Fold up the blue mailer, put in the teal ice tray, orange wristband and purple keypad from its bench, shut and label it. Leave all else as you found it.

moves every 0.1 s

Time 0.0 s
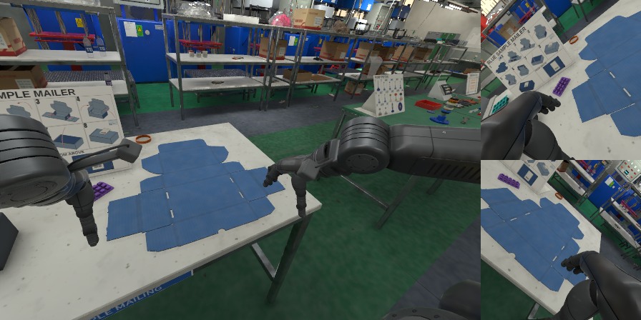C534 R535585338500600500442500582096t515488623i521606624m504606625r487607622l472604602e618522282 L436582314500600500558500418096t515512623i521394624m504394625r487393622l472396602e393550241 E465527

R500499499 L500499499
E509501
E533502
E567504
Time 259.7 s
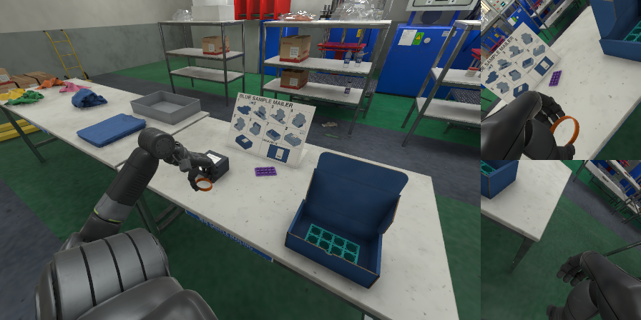C537 R613625232489599487567517572046t515516624i521578625m504578626r488578622l473579609e605579142 L468615373500600500426500433045t515483624i521423625m504423625r488429622l472426609e412608306 E548536

hold
hold
E490502
E466509
E432518
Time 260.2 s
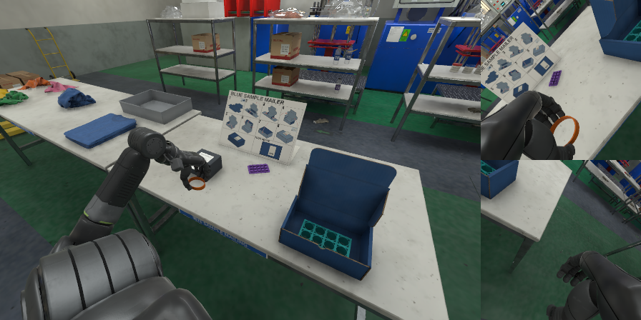C538 R612624240490599486562517577046t515516624i521578625m504578626r488578622l473579609e610579150 L458615370500600500431500428045t515483624i521423625m504423625r488429622l472426609e407608299 E544537

E401526
E383530
E382530
E400526
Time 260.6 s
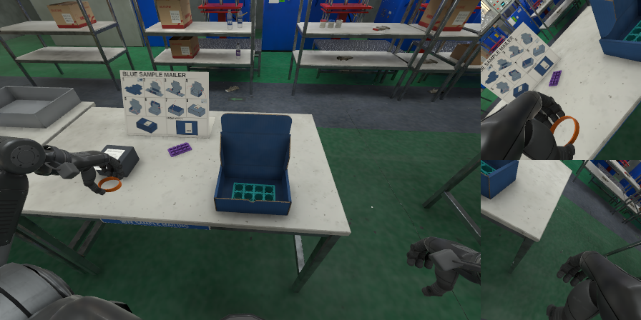C545 R595622290497599483520517596046t515516624i521578625m504578626r488578622l473579609e634576209 L399612337500600500471500404045t515483624i521423625m504423625r488429622l472426609e385605250 E517544

E434517
hold
hold
hold
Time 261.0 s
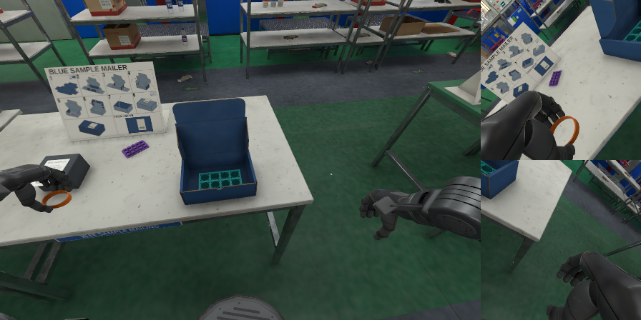C547 R583621306500599483504517598046t515516624i521578625m504578626r488578622l473579609e636575232 L382611319500600500487500401045t515483624i521423625m504423625r488429622l472426609e383604231 E507546

hold
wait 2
L523501505500498500500
L545503509500496500500
L556503510500496500500
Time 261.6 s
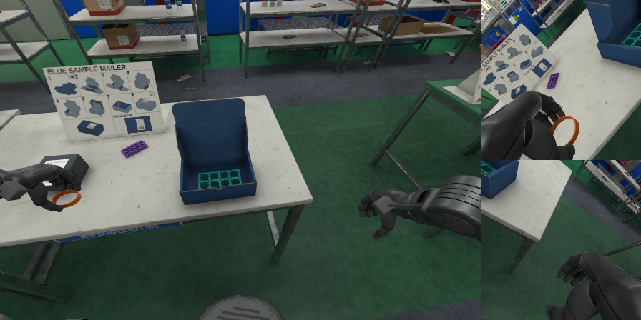C547 R583621306500599483504517598046t515516624i521578625m504578626r488578622l473579609e636575232 L388612319500600500489500401045t515483624i521423625m504423625r488429622l472426609e384605232 E507546

L557503510500496500500
L556503511500495500500
L554503512500495500500
L554503514500495499500
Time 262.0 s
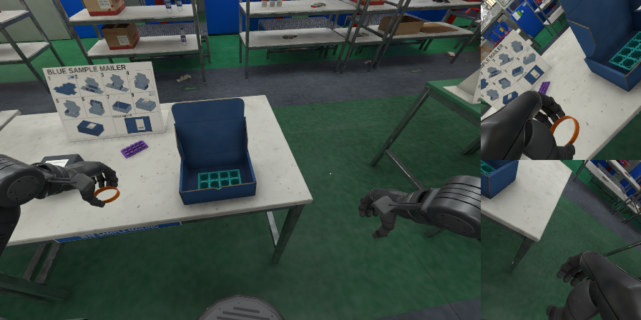C548 R583621306500599483504517598046t515516624i521578625m504578626r488578622l473579609e636575232 L411613324499600499496499400045t515483624i521423625m504423625r488429622l472426609e382605241 E507546

L554503514500496499500e507504543
L554504513500496500500e516510546
L555504510500496500500e525515547
L555504508500496499500
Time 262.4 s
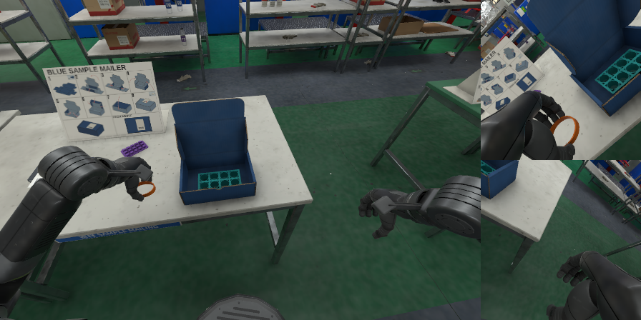C548 R583621306500599483504517598046t515516624i521578625m504578626r488578622l473579609e636575232 L437615329499600500503500400045t515483624i521423625m504423625r488429622l472426609e388608260 E507546

L557504506500496499500e535514546
L556504506500496500500e537508545
L556504507500496500500e543509542
L556503508500496500500e550510536
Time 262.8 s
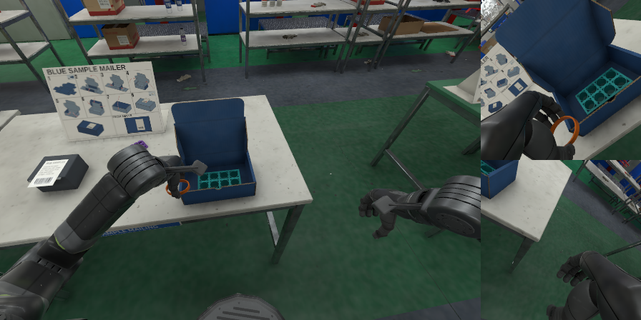C548 R583621306500599483504517598046t515516624i521578625m504578626r488578622l473579609e635575232 L460617332500600500510500400045t515483624i521423625m504423625r488429622l472426609e404613279 E507546

L554504509500496500500e543499537
L550505515500496499500e536493534
L542509522500496499500e534495525
L524514534
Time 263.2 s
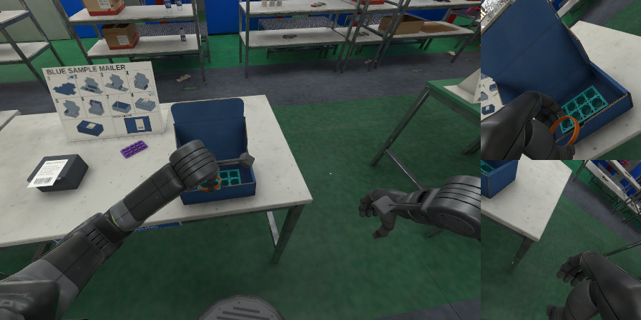C548 R583621306500599483504517598046t515516624i521578625m504578626r488578622l473579609e635575232 L481619338500600500516500401045t515483624i521423625m504423625r488429622l472426609e421612292 E507546

L505519543
L493523541
L492525534
L493528524
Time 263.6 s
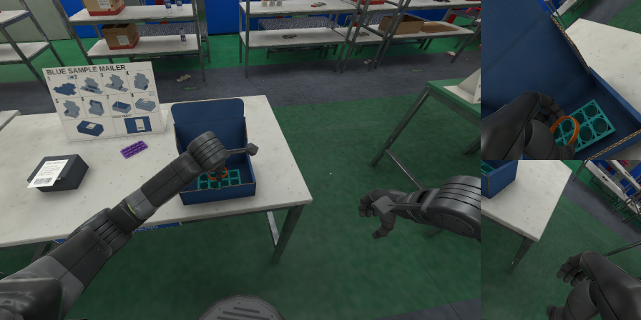C548 R583621306500599483504517598046t515516624i521578625m504578626r488578622l473579609e635575232 L482629354500600499517499401045t515483624i521423625m504423625r488429622l472426609e423611294 E507546

L495530516
L497528508
L497521503
L498512500t500499500i500501500
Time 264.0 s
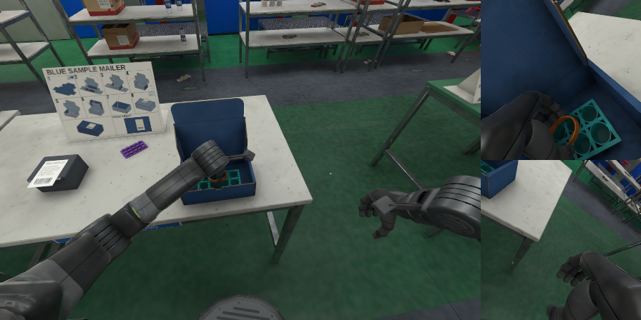C548 R583621306500599483504517598046t515516624i521578625m504578626r488578622l473579609e635575232 L481640359500600500517500401045t515483624i521423625m504423625r488429622l472426609e423614291 E507546

Lt500501500i500499500m500499500r500499500l500499500
Lt500502500i500498500m500498500r500498500l500498500
Lt500503500i500497500m500497500r500497500l500497500
Lt500503500i500497500m500497500r500497500l500497500
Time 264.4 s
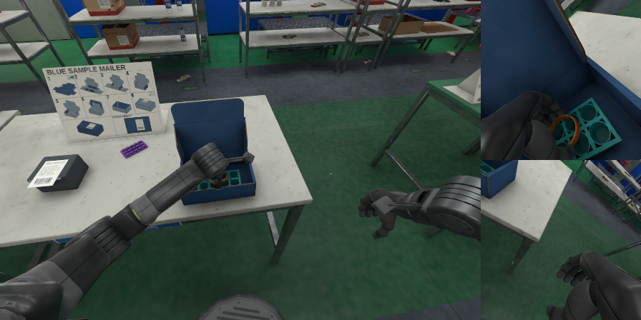C548 R583621306500599483504517598046t515516624i521578625m504578626r488578622l473579609e635575232 L481641359500600500517500401048t515484624i521421625m504421625r488427622l472424609e423614290 E507546

Lt500507500i500495500m500494500r500493500l500493500
Lt500513500i500490500m500490500r500485500l500485499
Lt500516500i500486500m500485500r500480500l500482497
Lt500511500i500490500m500489500
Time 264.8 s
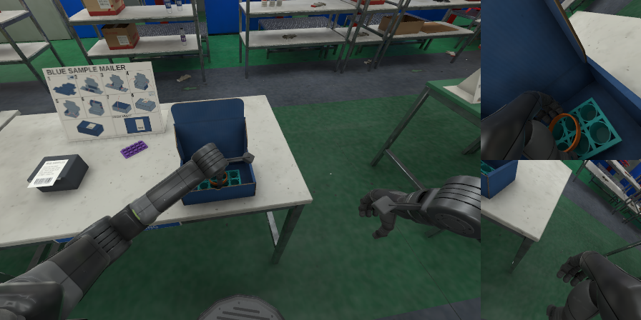C548 R583621306500599483504517598046t515516624i521578625m504578626r488578622l473579609e635575232 L481641359500600500516500401071t515496624i521410626m504410625r488412622l472408608e423614290 E507546

hold
Lm500499500
L499497499
L499483497e499494507
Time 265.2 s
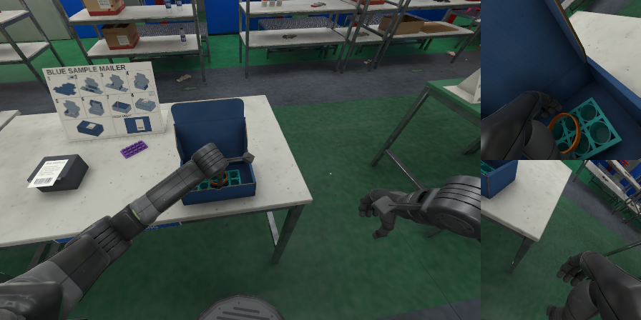C548 R583621306500599483504517598046t515516624i521578625m504578626r488578622l473579609e635575232 L481641359500600500516500401082t515502624i521405626m504405625r488404622l472404606e423614290 E507546

L500468492e499491511
L502460482
L503462473
L502475480
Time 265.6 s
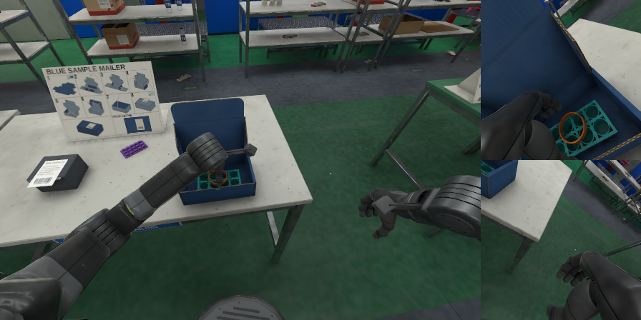C548 R583621306500599483504517598046t515516624i521578625m504578626r488578622l473579609e635575232 L482626352500600500516500401082t515502624i521405626m504405625r488404622l472404606e422611293 E507546

hold
hold
hold
hold
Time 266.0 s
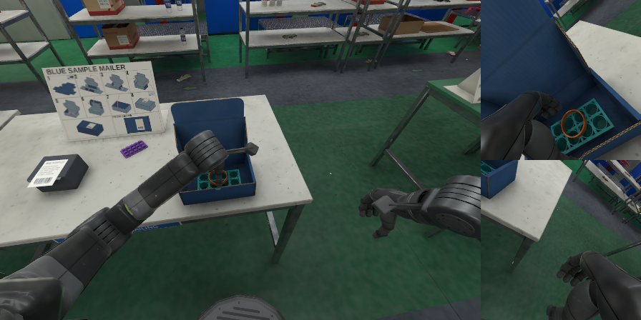C548 R583621306500599483504517598046t515516624i521578625m504578626r488578622l473579609e635575232 L482624350500600500517500401082t515502624i521405626m504405625r488404622l472404606e423611294 E507546

hold
L499499499
hold
L498499499
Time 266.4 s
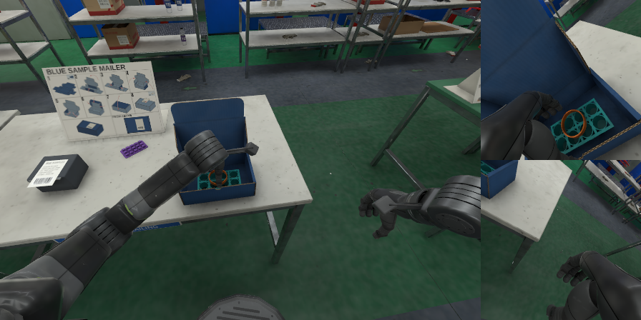C548 R583621306500599483504517598046t515516624i521578625m504578626r488578622l473579609e635575232 L482624350500600500516500401082t515502624i521405626m504405625r488404622l472404606e423611294 E507546

hold
hold
L501491486
L503482472
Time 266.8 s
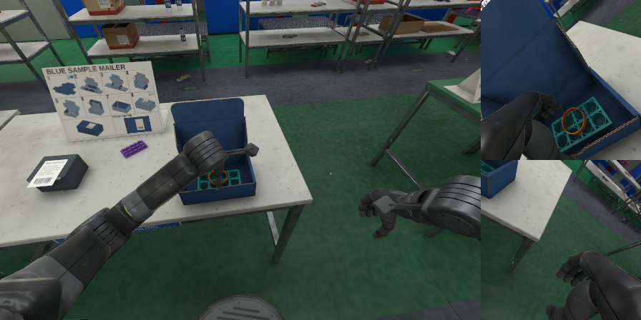C548 R583621306500599483504517598046t515516624i521578625m504578626r488578622l473579609e635575232 L482623348500600500517500401081t515502624i521405626m504405625r488404622l472404606e423611294 E507546

L506478468e496487511
L506480471e477457530
L490484476498503501500t500499500m500501500r500503500l500502501e457441529
L464491482495507501500t501494501i500502500m500502500e441452503
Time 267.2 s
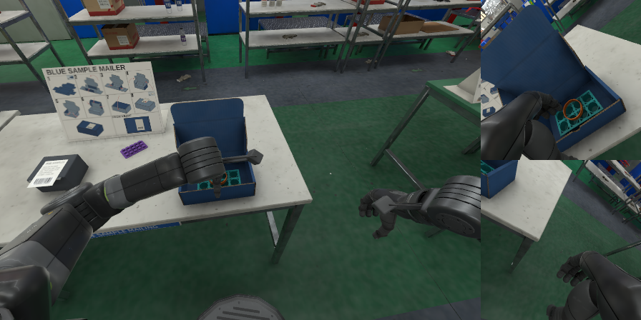C548 R582621306500599483504517598046t515516624i521578625m504578626r488578622l473579609e635575232 L481614335499600499513499401081t515501624i521405626m504405625r488406622l472405607e414598302 E507546

L448494485493511500500t500498500i500501500r500501500e434468478
L444495486493512499500t500498500r500501500e435475464
L444495486494513500500t500494500i500503500m500502500e438472457
L447495487494513500500t500499500i500500499m500501500e444468452
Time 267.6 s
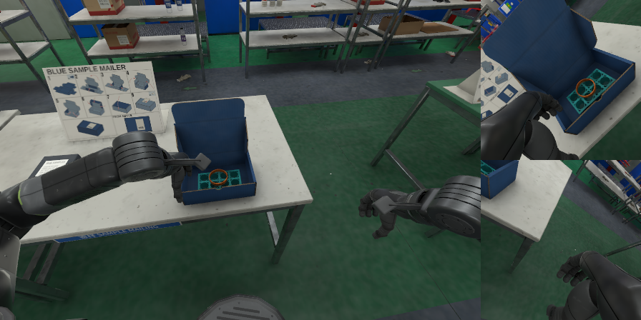C548 R583621306500599483504517598046t515516624i521578625m504578626r488578622l473579609e636575232 L459613329498600491495490401073t515496625i521408626m504408625r488407622l472406607e388585289 E507546

L447495487493513500500t500502500i500501500e449463447
L446496487493513500500i500499500
L458496490495510500500
L478497495
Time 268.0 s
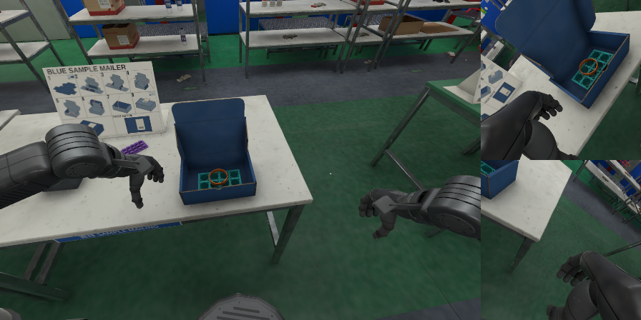C548 R583621306500599483504517598046t515516624i521578625m504578626r488578622l473579609e636575232 L440611324497598483480483404076t515499625i521407625m504408625r488407622l472406607e370568268 E507546

hold
L501500501
hold
hold
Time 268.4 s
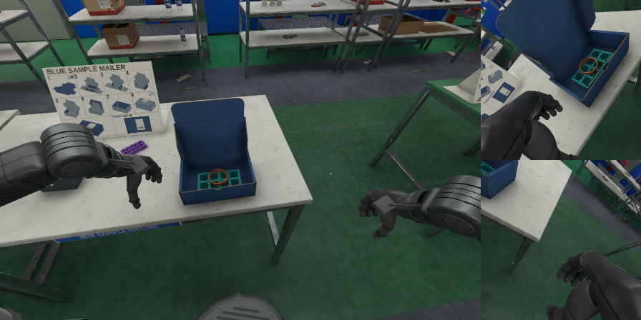C548 R583621306500599483504517598046t515516624i521578625m504578626r488578622l473579609e636575232 L439611324496598483480482404076t515499625i521407625m504408625r488407622l472406607e369566266 E507546

B501501500
B505508501
B512522501
B519535502
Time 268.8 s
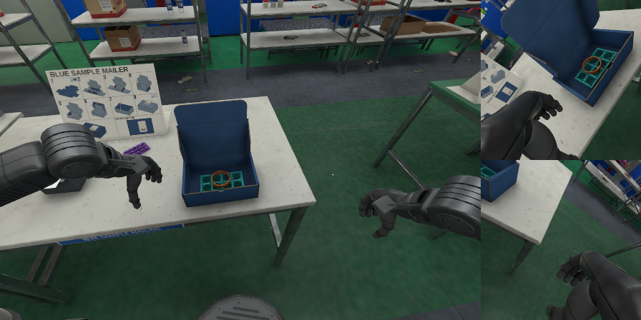C547 R582621307499599483504517599046t515516624i521578625m504578626r488578622l473579609e635575233 L438610325496599483480483404076t515499625i521407625m504408625r488407622l472406607e369567267 E507546

B523543502
B524544503
B521538502
B513523501
